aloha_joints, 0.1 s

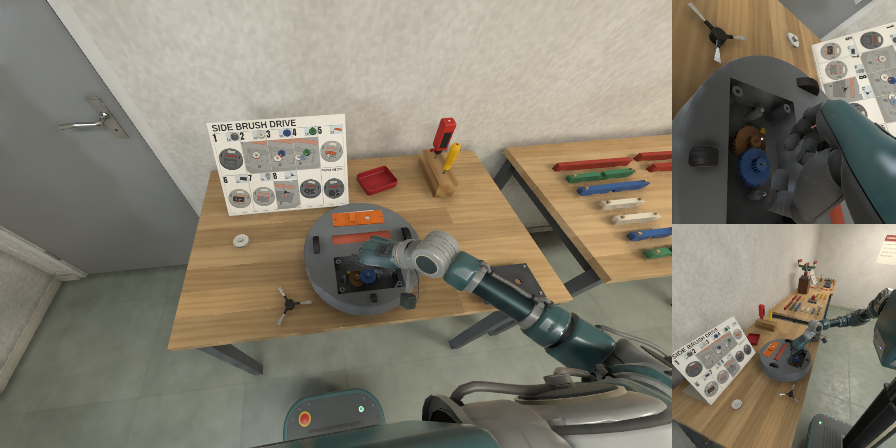R joints 4 54 -30 119 53 -47 -25, 423 -147 865, 19 -3 -98, 51 86 7, 12, tips 17 28 106, 17 66 108, 7 44 74, -10 41 66, -22 39 60. Torso joints 780. Base. Camera 125 -14 1492, 58 -8 -81, -14 -99 0
[0.069, 0.935, -0.527, 2.070, 0.927, -0.822, -0.434, 0.13, 0.017, 0.028, 0.106, 0.017, 0.066, 0.108, 0.007, 0.044, 0.074, -0.010, 0.041, 0.066, -0.022, 0.039, 0.060, 0.780, 0.000, 0.000, 0.000]

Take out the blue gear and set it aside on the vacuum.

[0.060, 0.924, -0.536, 2.054, 0.916, -0.804, -0.445, 0.12, 0.017, 0.028, 0.106, 0.017, 0.065, 0.107, 0.007, 0.044, 0.074, -0.010, 0.041, 0.066, -0.021, 0.040, 0.060, 0.780, 0.000, 0.000, 0.000]
